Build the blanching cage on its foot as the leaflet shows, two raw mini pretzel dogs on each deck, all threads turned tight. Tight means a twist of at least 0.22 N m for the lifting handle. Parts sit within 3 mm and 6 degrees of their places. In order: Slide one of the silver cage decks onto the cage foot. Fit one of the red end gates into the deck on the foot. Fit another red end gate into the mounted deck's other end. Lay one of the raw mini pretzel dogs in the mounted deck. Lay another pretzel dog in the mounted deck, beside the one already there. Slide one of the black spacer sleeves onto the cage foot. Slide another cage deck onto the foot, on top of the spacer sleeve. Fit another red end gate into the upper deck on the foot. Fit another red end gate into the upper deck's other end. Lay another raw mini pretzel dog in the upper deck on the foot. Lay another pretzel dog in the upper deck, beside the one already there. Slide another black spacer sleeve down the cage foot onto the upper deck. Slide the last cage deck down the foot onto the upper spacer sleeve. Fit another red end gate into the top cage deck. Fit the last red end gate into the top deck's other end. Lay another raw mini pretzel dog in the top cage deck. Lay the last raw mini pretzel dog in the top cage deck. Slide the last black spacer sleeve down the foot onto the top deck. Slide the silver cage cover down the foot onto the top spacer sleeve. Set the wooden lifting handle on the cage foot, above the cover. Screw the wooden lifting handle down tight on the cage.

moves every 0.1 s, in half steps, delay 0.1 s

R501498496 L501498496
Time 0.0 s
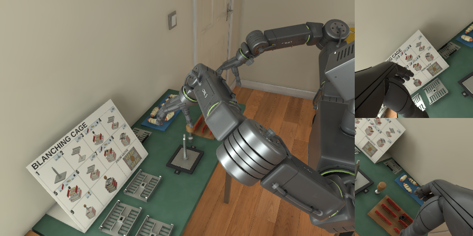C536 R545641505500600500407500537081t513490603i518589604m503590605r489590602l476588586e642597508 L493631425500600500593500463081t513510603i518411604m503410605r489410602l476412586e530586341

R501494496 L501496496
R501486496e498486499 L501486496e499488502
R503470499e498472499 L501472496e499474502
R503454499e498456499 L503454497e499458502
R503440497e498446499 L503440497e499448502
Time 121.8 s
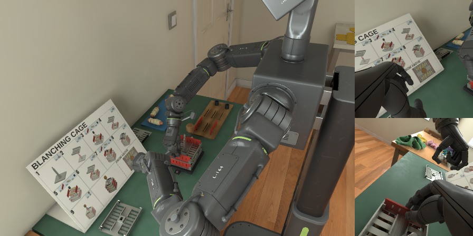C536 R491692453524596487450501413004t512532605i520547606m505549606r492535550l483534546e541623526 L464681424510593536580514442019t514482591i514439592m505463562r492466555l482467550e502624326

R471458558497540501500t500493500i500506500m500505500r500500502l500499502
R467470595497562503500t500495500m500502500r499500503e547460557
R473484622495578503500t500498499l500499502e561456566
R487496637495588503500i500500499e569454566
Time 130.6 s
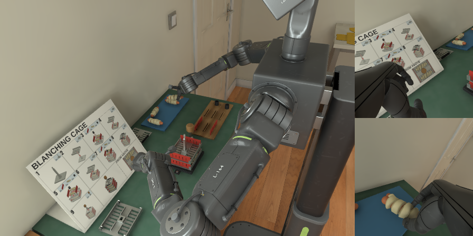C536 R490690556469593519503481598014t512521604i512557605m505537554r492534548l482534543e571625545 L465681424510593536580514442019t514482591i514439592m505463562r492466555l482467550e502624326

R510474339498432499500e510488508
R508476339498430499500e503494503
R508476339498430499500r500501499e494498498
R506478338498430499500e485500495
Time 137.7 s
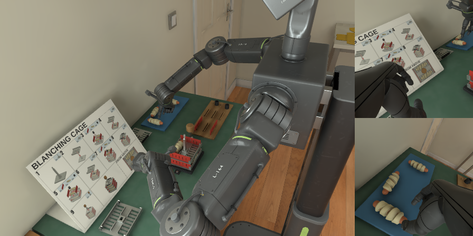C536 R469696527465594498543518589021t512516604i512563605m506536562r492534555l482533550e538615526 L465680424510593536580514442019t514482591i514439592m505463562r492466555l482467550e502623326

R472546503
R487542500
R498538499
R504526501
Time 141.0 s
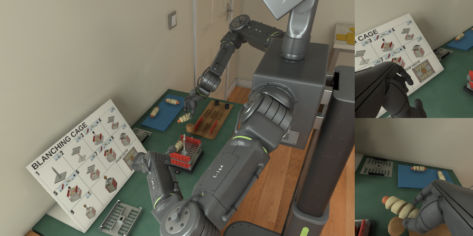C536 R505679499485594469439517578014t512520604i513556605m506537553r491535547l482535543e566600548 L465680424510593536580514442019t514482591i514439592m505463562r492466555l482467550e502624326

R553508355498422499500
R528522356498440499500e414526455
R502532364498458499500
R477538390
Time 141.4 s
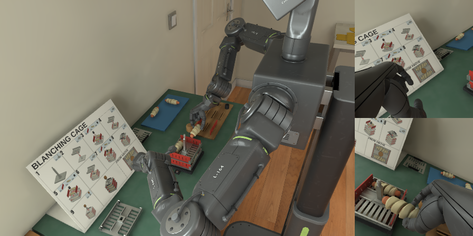C536 R512681478499594465414517549014t512520604i513556605m506537553r491535547l482535543e561603546 L465680424509593536580514442019t514482591i514439592m505463562r492466555l482467550e502624326

R463538419
R469528452
hold
hold
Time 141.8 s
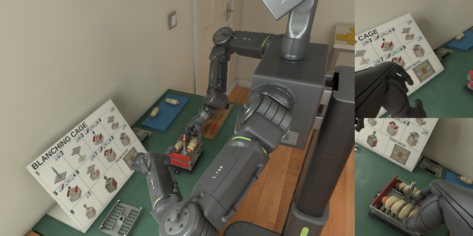C536 R507687465502594465411518543014t512520604i513556605m506537553r491535547l482535543e547609536 L464681424510593536580514442019t514482591i514439592m505463562r492466555l482467550e502624326

hold
hold
hold
R499516502t502511498i501490498r500501499
R497532501502502501500t502509498i501492498e494520492
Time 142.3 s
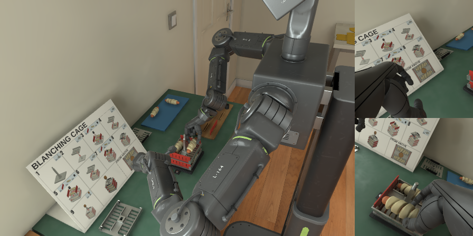C536 R507687465502594465411518543014t512520604i513556605m506537553r491535547l482535543e546610536 L465681424510593536580514442019t514482591i514439592m505463562r492466555l482467550e502624326

R499542502t502507499i501494499r500501500e494528487
R499540502t501506499m500500501r500500501l500499501e495526490
R502528501500502500500t500505499i500495499m500500502r500499502e497516495
Rl501499502
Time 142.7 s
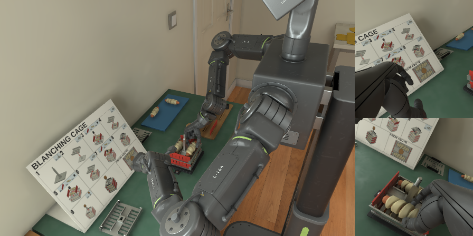C536 R506692465501594465412517543015t513520605i513557605m506537553r491536547l482535543e545613534 L464681424510593536580514442019t514482591i514439592m505463562r492466555l482467550e502624326

R504506501t500505499i500496499m500500502r500499502
hold
Rt500504499m500500502l500500501
Rr500500501l500500501
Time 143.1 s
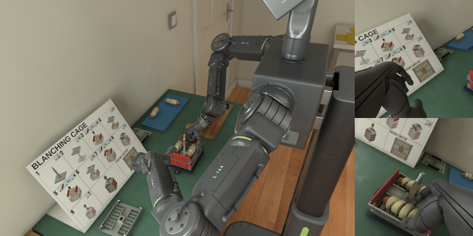C536 R506695465501594465412517544015t513520605i512557605m506537555r491535549l482534545e545614534 L465681424510593536580514442019t514482591i514439592m505463562r492466555l482467550e502624326

Rt500503499i501497499
Rt500501500i500499500m500500499
Rt500499500i500501500r500500499l500500499
Rt500499500i500501500
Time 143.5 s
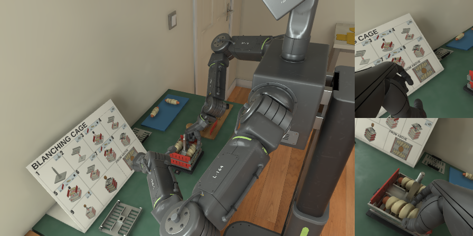C536 R506695465501594465412517544015t513520604i513558605m506537556r492535550l482534546e545614534 L464681424510593536580514442019t514482591i514439592m505463562r492466555l482467550e502624326

Rt500498500i500502500
Rt500498500i500503500
Rt500497500i500504500m500500502r500500502l500500501
Rt500498500m500500503
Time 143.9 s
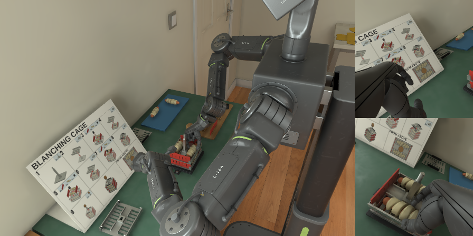C536 R506695465501594465412517544018t513518604i512560605m506537555r492535549l482534545e545614534 L465681424510593536580514442019t514482591i514439592m505463562r492466555l482467550e502624326

R502496501
R502486501l501500501
R503472503r500499501
R506452519m500499502r500500502l500500501
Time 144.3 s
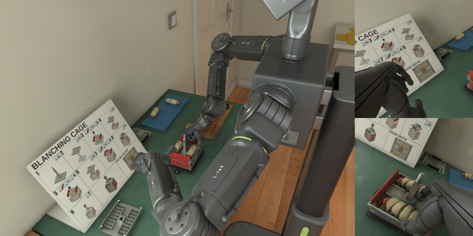C536 R506694465501594465412517544022t513516604i512563605m506537558r492535551l482534546e545614534 L465681424510593536580514442019t514482591i514439592m505463562r492466555l482467550e502624326

R512438540m500499503l500500501
R520436576r500500502l500500501e569434560
R528446608t500501500m499500502r500499502l500500501e605442572
R535460631499504502500r500500502l500500501e642460580
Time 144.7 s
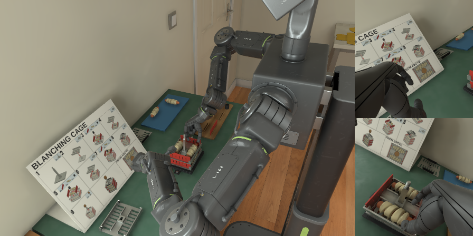C536 R507686470501594465412517544021t513516604i512563605m506536561r492534553l482534547e550608539 L464681424510593536580514442019t514482591i514439592m505463562r492466555l482467550e502624326

R543474640499512502500i500499500r500500501l500500501e668490573
R552486643499522504500r500500501l500500501
R561496642500532506500
R569506638501540509500l500500501e674516521
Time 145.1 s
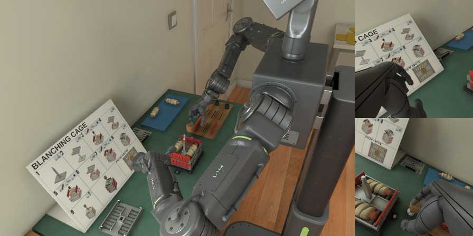C536 R513681491498594465414517548020t513516604i513562605m505536562r492534555l482534548e574604551 L465681424510593536580514442019t514482591i514439592m505463562r492466555l482467550e502624326

R574512633501546509500l501499501
R581520627503550509500l501499501
R584524624503552509500
R588528617503552509500
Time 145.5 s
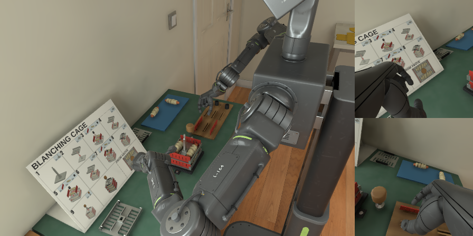C536 R523682512486593467426513567020t513517604i513562605m505536562r492534556l482533550e601605553 L465680424510593536580514442019t514482591i514439592m505463562r492466555l482467550e502623326

R590530611505552510500
R594534604505552510500
R598536601505552510500
R603538598505552510500
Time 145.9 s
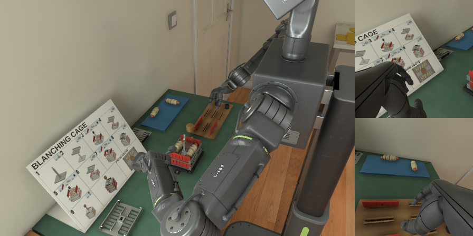C536 R536687530472593474447508585020t513517604i513562605m505536562r492534556l482533550e619605549 L465680424510593536580514442019t514482591i514439592m505463562r492466555l482467550e502624326

R607538598506550508500
R610538595508548507500
R609536592506546506500
R599528583506538506500
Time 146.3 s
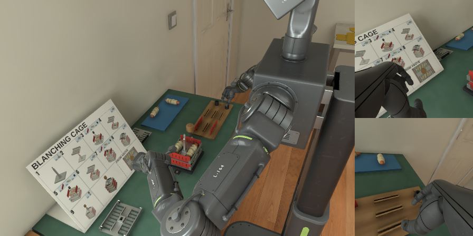C536 R552693546462591486472504596020t513517604i513562605m505536562r492534556l482533550e629602545 L465680424510593536580514442019t514482591i514439592m505463562r492466555l482467550e502624326

R585520570505530504500
R559510546504520501500
hold
hold
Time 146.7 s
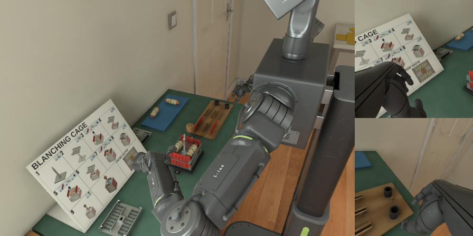C536 R566697559458591495490500599020t513517604i513562605m505536562r492534556l482533550e635600542 L465680424510593536580514442019t514482591i514439592m505463562r492466555l482467550e502624326

hold
hold
hold
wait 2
R501498496
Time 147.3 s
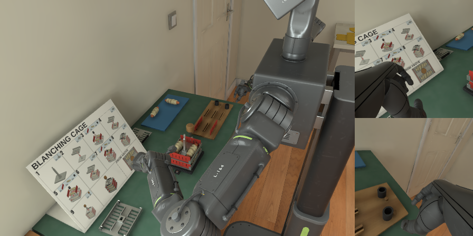C536 R567697560458591497492500600020t513517604i513562605m505536562r492534556l482533550e635600542 L465680424510593536580514442019t514482591i514439592m505463562r492466555l482467550e502624326

hold
hold
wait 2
R470514495i500499500
R442528492
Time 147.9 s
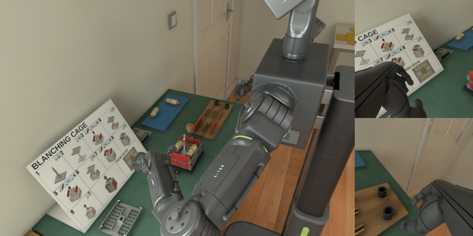C536 R567697560458591497492500600020t513517604i513562605m505536562r492534556l482533550e635600542 L465680424510593536580514442019t514482591i514439592m505463562r492466555l482467550e502624326

R430538490
R440542491
R465540493
R485536495
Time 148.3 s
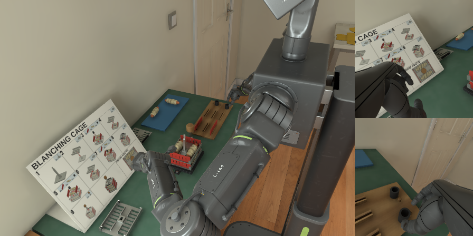C536 R557703559458591496492500600020t513517604i513562605m505536562r492534556l482533550e625605547 L464681425510593536580514442019t514482591i514439592m505463562r492466555l482467550e502624326

R497524495e477518505
Re491512501
hold
hold
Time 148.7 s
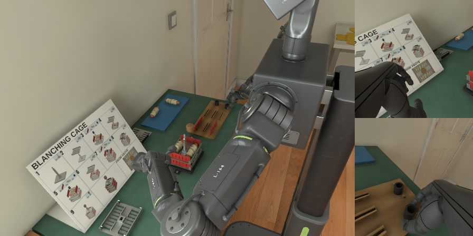C536 R556707558458591497492500600020t513517604i513562605m505536562r492534556l482533550e619608549 L465680424509593536580514442019t514482591i514439592m505463562r492466555l482467550e502624326

hold
hold
Rt500503500i500497500
Rt500505500i500495500
Ri500495500
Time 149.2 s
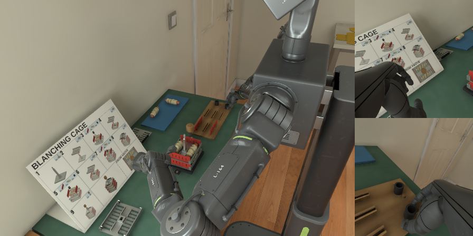C536 R556707558458591497492500600018t513518605i513561605m505536562r492534556l482533550e620608549 L465680424510593536580514442019t514482591i514439592m505463562r492466555l482467550e502624326

Rt500504500i500495500
Rt500504500i500495500
Rt500504500i500495500
Rt500502500i500498500
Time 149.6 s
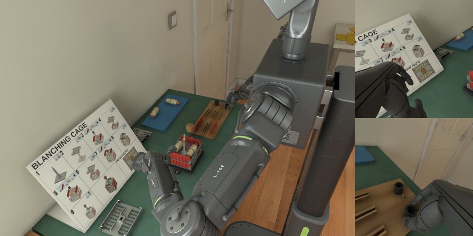C536 R556707558458591497492500600011t513523605i513555606m505536562r492534556l482533550e620608549 L465680424510593536580514442019t514482591i514439592m505463562r492466555l482467550e502624326

Rt500504499i501495499r500500499
R500496500t500506498i501493498m500500498r500500497l500500498
R501482498500498500500t500507498i501492498m501500497
R496464492500494500500l500500498
R475450467500476500500m500500497r500500498l500500498
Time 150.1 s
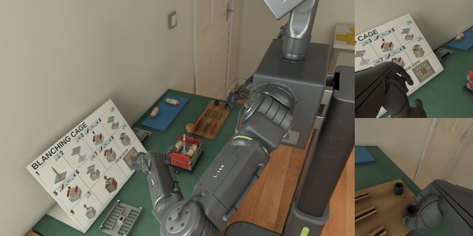C536 R556706558458591497492500600009t513523604i513554606m505536560r492534553l482533548e620608549 L465680424510593536580514442019t514482591i514439592m505463562r492466555l482467550e502624326

R449446437500454500500r500500498
R424448410499432502500
R414452396499418502500m500501498r500501498l500501499
R409454393499410502500
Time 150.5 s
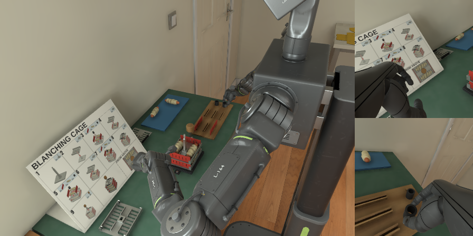C536 R550699551460591489473500596009t513523604i513554606m505536557r492534551l482533546e623605548 L465680424509593536580514442019t514482591i514439592m505463562r492466555l482467550e502624326

R411456393501406503500
R414458396499404502500
R415458399499404502500
R417458399499404502500
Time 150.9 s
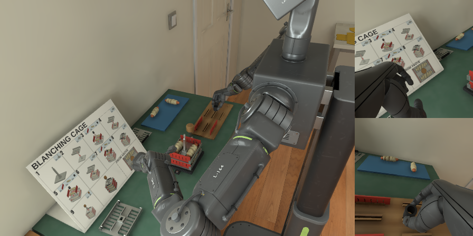C536 R536692534470591471431500573010t513523604i513554606m505537556r492535550l482534546e621606548 L465680424510593536580514442019t514482591i514439592m505463562r492466555l482467550e502624326

R418456402499404502500
R420456405499406502500
R421456407499406502500
R423458412499412502500e356454516
